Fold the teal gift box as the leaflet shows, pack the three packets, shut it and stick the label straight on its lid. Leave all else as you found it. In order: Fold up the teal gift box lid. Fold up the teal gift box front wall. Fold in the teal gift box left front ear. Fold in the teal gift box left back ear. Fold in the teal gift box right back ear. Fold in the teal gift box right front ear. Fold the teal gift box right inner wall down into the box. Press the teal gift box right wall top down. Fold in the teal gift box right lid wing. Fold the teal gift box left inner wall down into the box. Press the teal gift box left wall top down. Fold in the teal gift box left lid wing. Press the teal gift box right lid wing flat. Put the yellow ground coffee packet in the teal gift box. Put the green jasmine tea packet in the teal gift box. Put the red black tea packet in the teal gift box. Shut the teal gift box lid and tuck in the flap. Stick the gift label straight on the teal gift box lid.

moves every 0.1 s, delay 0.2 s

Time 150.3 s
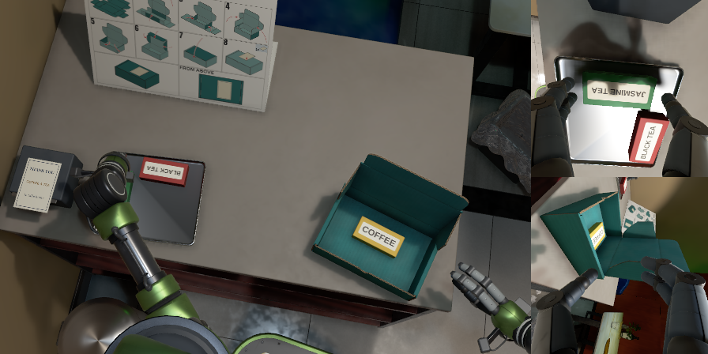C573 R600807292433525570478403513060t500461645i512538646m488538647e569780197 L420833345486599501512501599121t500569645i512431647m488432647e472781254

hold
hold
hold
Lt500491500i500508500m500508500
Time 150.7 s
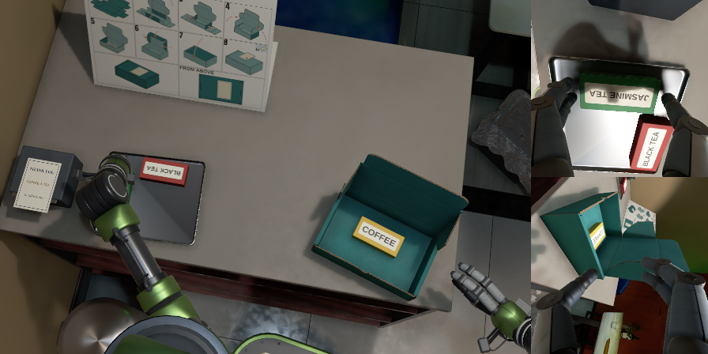C573 R600807292433525570478403513060t500461645i512538646m488538647e569780197 L420835345486599501512501599121t500569645i512431647m488432647e472781253

Lt500488500i500511500m500511500
Lt500488500i500511500m500511500
Lt500499500i500500499m500500499
Lt500497501i500501501m500501501
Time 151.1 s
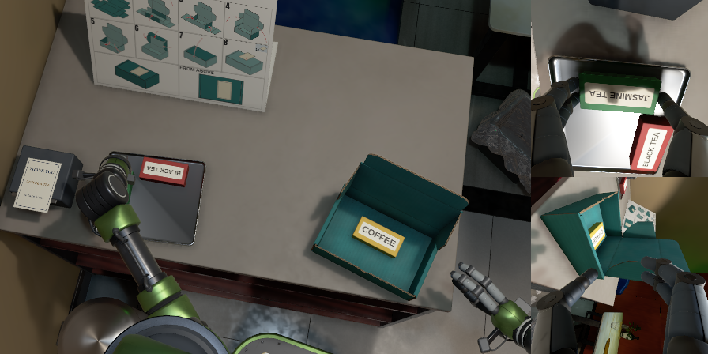C573 R600807292433525570478403513060t500461645i512538646m488538647e569780197 L420835345486599501512501599102t500560645i512440647m488441647e472781253

Lt500493501i500504501m500505501
Lt500491501i500506501
Lt500491501i500507501m500508501
Li500508501
Lm500508501
Lt500492501
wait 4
L501498499
hold
hold
hold
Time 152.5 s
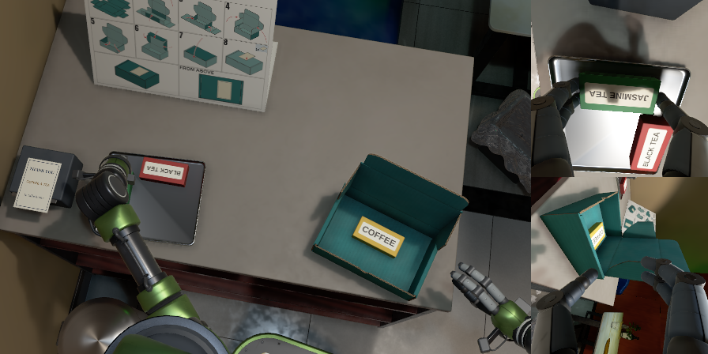C573 R600807292433525570478403513060t500461645i512538646m488538647e569780197 L420835345486599501512501599100t500558646i512441647m488441647e472781253

L500494498
L502488498
L509480497502502499500
L519474495503505498500
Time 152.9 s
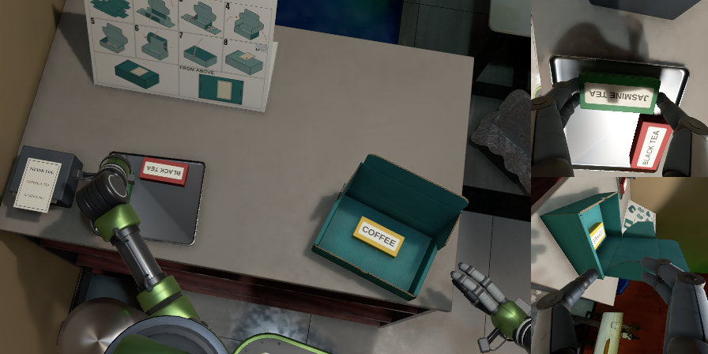C573 R600807292433525570478403513060t500461645i512538646m488538647e569780197 L420834345486599501512501599100t500558646i512441647m488441647e472781253

L534470491504510498500
L547468489503515498500
L558471487501521498500
L565475486499525499500
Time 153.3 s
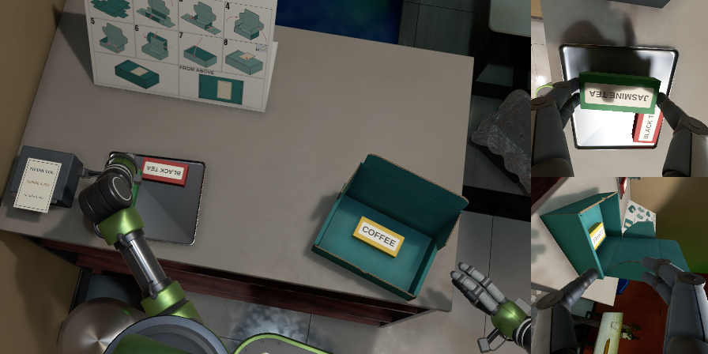C573 R599807292433525570478403513060t500461645i512538646m488538647e569780197 L428826343488599505519497598100t500558646i512441647m488441647e474781250

L568480485498528499500
L570484484497530500500
L571487483496531500500
L571489483497532500500
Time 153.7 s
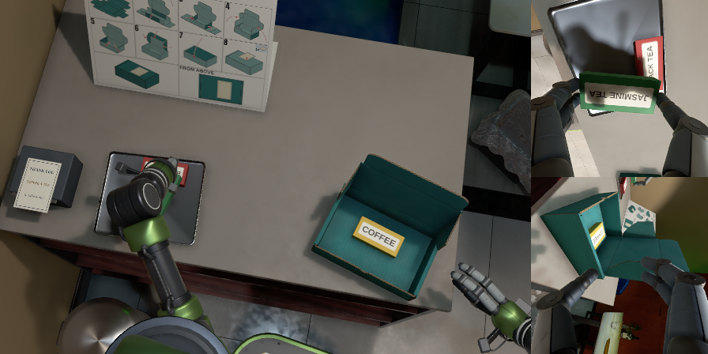C573 R600807292433525570478403513060t500461645i512538646m488538647e569780197 L450818339490599508546498589100t500558646i512441647m488441647e478781242

L571491482497533500500
L571492481498533500500
L572493480499533500500
L571493480499533499500
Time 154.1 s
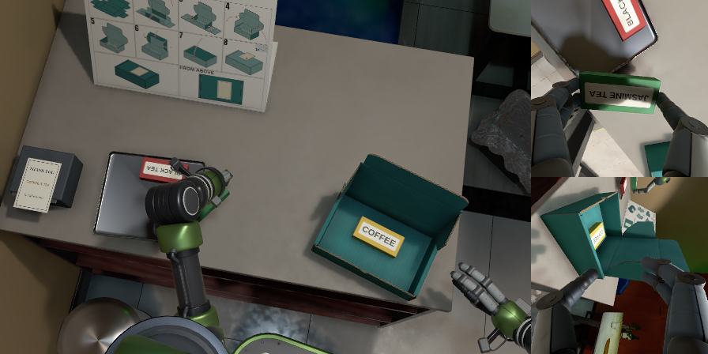C573 R600807292433525570478403513060t500461645i512538646m488538647e569780197 L477814333492599507578502562100t500558646i512441647m488441647e478781235

L571494479500533499500
L571495479500532499500
L571496478500532499500
L571496477501531499500
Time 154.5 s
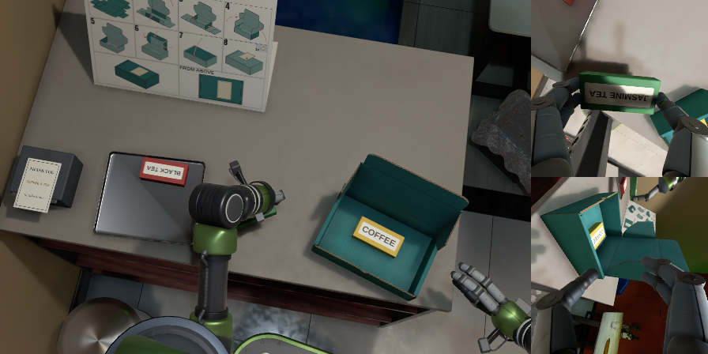C573 R600807292433525570478403513060t500461645i512538646m488538647e569780197 L501812326495599510596502529100t500558646i512441647m488441647e476781234

L570497476501530498500
L570497475501529498500
L570499475501528499500
L570500474501527499500
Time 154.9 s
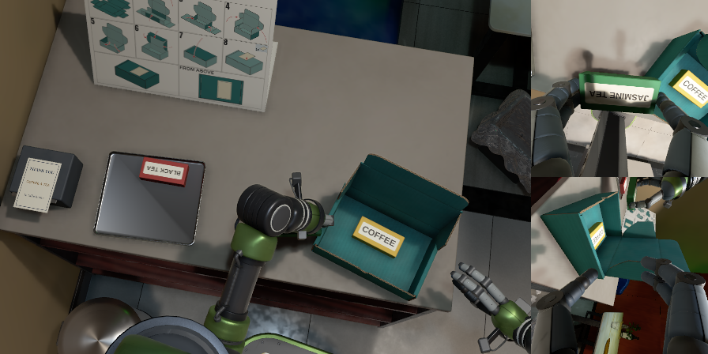C573 R600807292433525570478403513060t500461645i512538646m488538647e569780197 L522811320498599512600502498100t500558646i512441647m488441647e474781237

L569503473501525499500
L567504472501523498500
L555505476501519498500
L541504482500513498500
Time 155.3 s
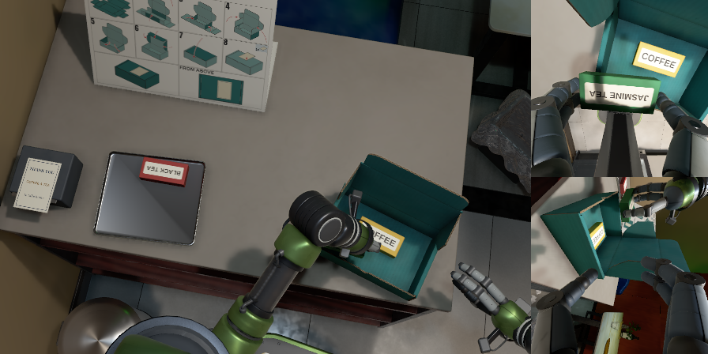C573 R600807292433525570478403513060t500461645i512538646m488538647e569780197 L545811312502599513595502468100t500558646i512441647m488441647e476781244

L523503489
L510502494499503499500
L503500498
L500499499500501499500
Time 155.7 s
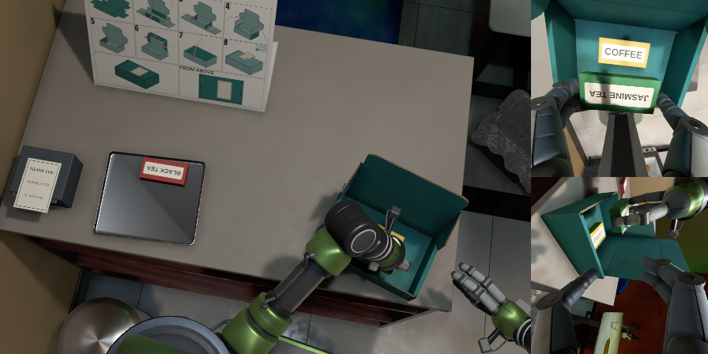C573 R600807292433525570478403513060t500461645i512538646m488538647e569780197 L558813306505599513589501454100t500558646i512441647m488441647e481781248

hold
hold
hold
hold
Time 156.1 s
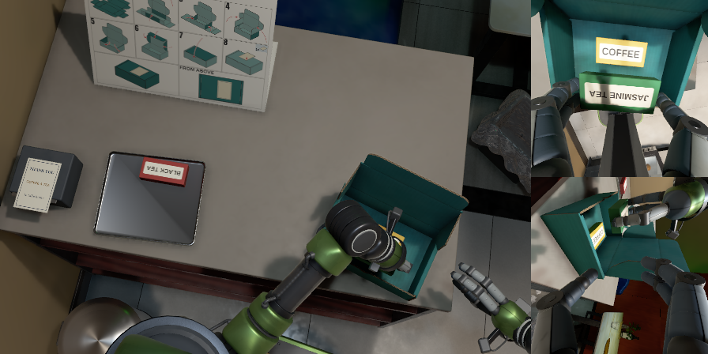C573 R600807292433525570478403513060t500461645i512538646m488538647e569780197 L559813306506599513588500453100t500558646i512441647m488441647e481781248

L499500500
hold
L499500500
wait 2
L500506502
L502514504
L502524504
L501531502
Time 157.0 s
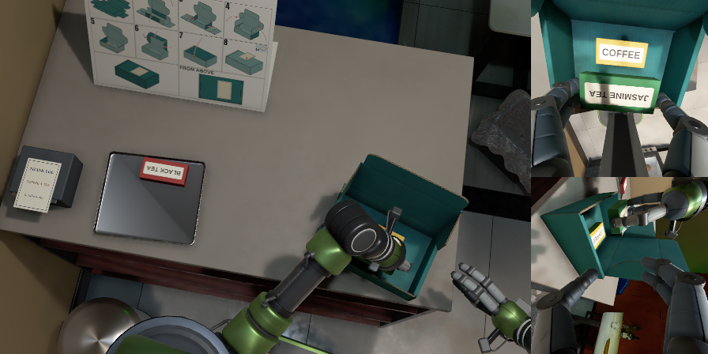C573 R600807292433525570478403513060t500461645i512538646m488538647e569780197 L559815307506599513588500453100t500558646i512441647m488441647e481781249

L499536500
L499537499
L499533499
L499527499
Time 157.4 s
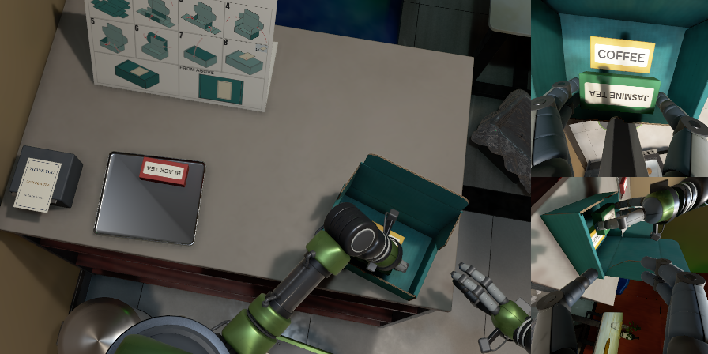C573 R600807292433525570478403513060t500461645i512538646m488538647e569780197 L559825307506599512588500453100t500558646i512441647m488441647e480781248

L499518499
L499512499
L499507499
Lt500494501i500505501m500505501
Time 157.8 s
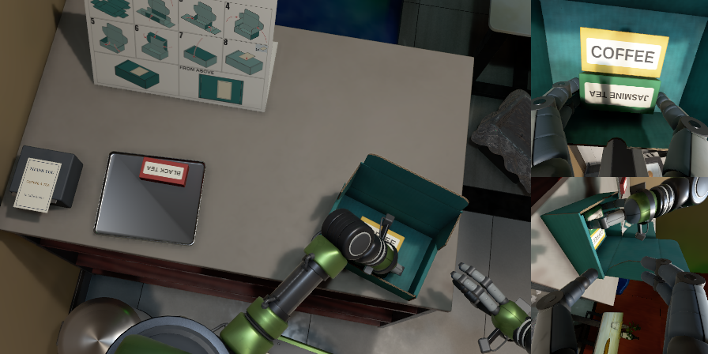C573 R600807292433525570478403513060t500461645i512538646m488538647e569780197 L559834307506599513588500453100t500558646i512441647m488441647e480781247

L500501499t500498500i500502500m500502500
Lt500501500i500499500m500499500
Lt500502500i500498500m500498500
Lt500503500i500497500m500497500
Lt500503500i500496500m500496500
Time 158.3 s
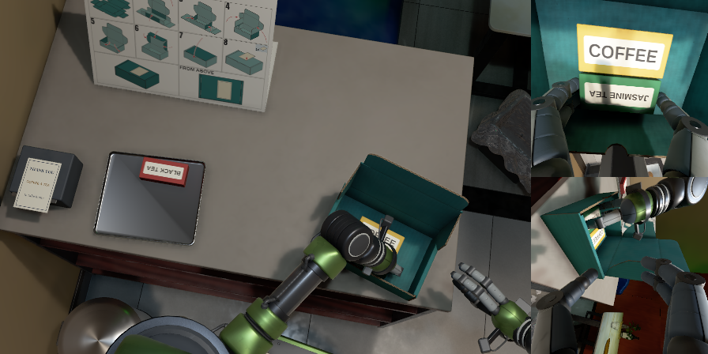C573 R600807292433525570478403513060t500461645i512538646m488538647e569780197 L559835307506599513588500453102t500559646i512440647m488440647e479781247

Lt500504500i500497500m500497500
Lt500504500i500499500
hold
Li500500499
Li500499500
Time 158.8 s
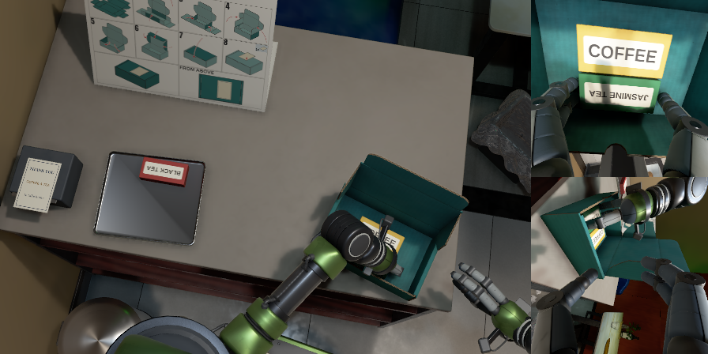C573 R600807292433525570478403513060t500461645i512538646m488538647e569780197 L559835307506599513588500453111t500565646i512436647m488436647e479781247

hold
Li500499500
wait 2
L499495499
L499489499
L498478498
L498468497
L497458495
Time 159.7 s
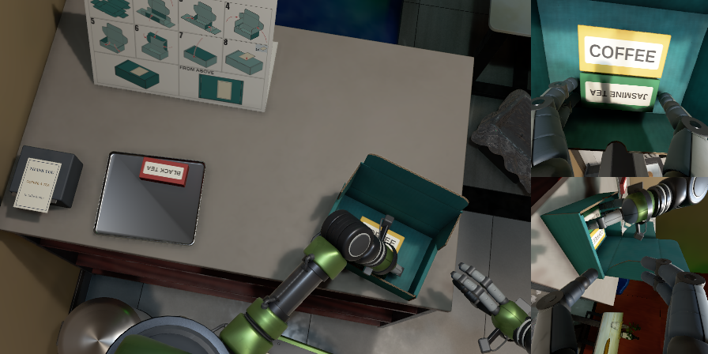C573 R600807292433525570478403513060t500461645i512538646m488538647e569780197 L559834307506599513588500453113t500565646i512435647m488436647e479781247

L493454496t500501500i500499500m500499500
L475460507502500502500
L454471520504499503500t500504500i500496500m500496500
L438482530505497503500
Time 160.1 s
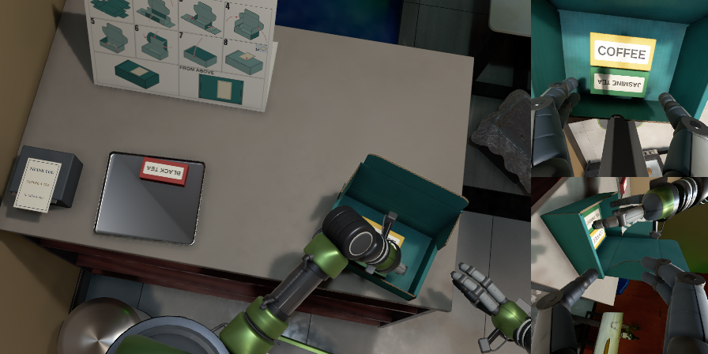C573 R600807292433525570478403513060t500461645i512538646m488538647e569780197 L558820306507599513588500453114t500566646i512435647m488435647e479781247

L431489533504495503500
L429494534502492502500
L429498534500491501500
L429502534499490501500
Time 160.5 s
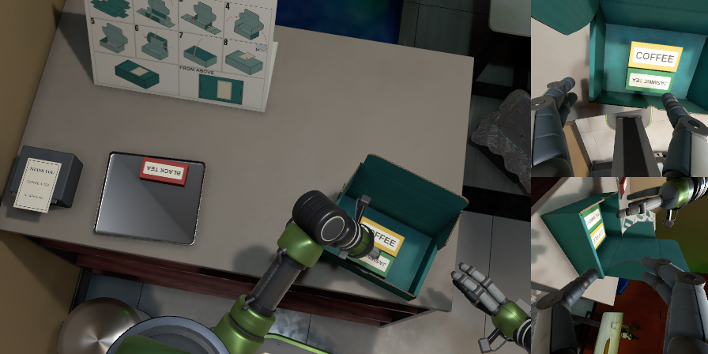C573 R600807292433525570478403513060t500461645i512538646m488538647e569780197 L538813316503598518590505457121t500570646i512431647m488432647e476781243

L428506534499489500500
L428509534499489500500
L428510534499489499500
L428511533500489499500
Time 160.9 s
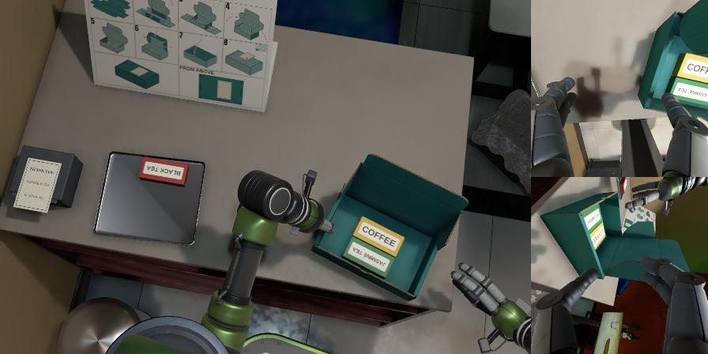C573 R600807292433525570478403513060t500461645i512538646m488538647e569780197 L517813326502599517594504466121t500570646i512431647m488432647e477781243

L428512533501489499500
L428513532502490499500
L428513532503491499500
L427512531504493499500
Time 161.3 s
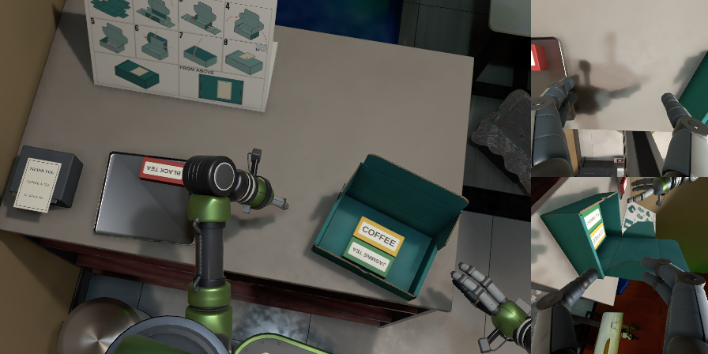C573 R600807292433525570478403513060t500461645i512538646m488538647e569780197 L493817337502599516598502478121t500570646i512431647m488432647e477781248

L426512530504494500500
L426511529503498500500
L428510527501501501500
L440507521500504501500
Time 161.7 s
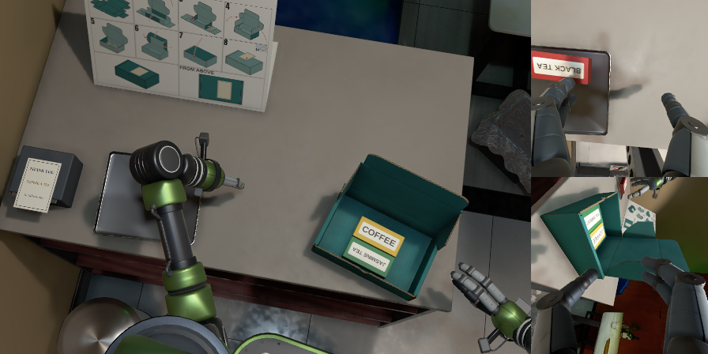C573 R600807292433525570478403513060t500461645i512538646m488538647e569780197 L465822349502598520599501487121t500570646i512431647m488432647e472780261

L456504515498504500500
L475501508
hold
L497499500500501501500
